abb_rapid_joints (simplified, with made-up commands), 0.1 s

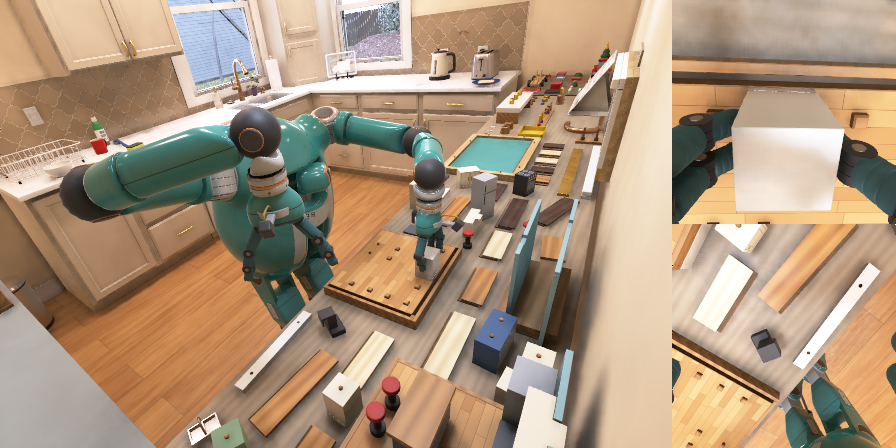R joints 110 94 -78 104 -67 101 -2, 401 -363 278, 0 0 -100, -79 -62 0, 126, tips 0 -75 146, 12 74 147, -12 74 147. L joints 88 28 -63 78 -99 93 -24, 502 -2 74, 0 -5 -100, 0 -100 5, 45, tips 0 31 145, 12 -31 147, -12 -31 146. Torso joints 476. Base. Camera 794 -684 639, -56 66 -51, 80 58 -13
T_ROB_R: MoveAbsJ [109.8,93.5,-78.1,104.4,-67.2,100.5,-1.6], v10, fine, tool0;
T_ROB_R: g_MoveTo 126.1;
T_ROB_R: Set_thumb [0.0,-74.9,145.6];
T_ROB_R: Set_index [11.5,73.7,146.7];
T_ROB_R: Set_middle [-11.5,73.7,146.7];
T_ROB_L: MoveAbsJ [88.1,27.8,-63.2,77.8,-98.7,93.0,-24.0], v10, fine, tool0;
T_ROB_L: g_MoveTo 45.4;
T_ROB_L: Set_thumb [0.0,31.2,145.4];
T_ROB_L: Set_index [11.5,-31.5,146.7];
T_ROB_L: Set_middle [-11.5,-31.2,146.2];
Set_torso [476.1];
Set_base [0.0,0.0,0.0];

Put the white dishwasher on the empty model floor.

T_ROB_R: MoveAbsJ [109.9,93.6,-78.0,104.4,-67.2,100.6,-1.6], v20, fine, tool0;
T_ROB_R: Set_index [11.5,73.6,146.8];
T_ROB_R: Set_middle [-11.5,73.6,146.8];
T_ROB_L: g_MoveTo 48.4;
T_ROB_L: Set_thumb [0.0,33.3,145.4];
T_ROB_L: Set_index [11.5,-33.6,146.7];
T_ROB_L: Set_middle [-11.5,-33.5,146.4];
Set_base [-0.1,0.0,0.0];
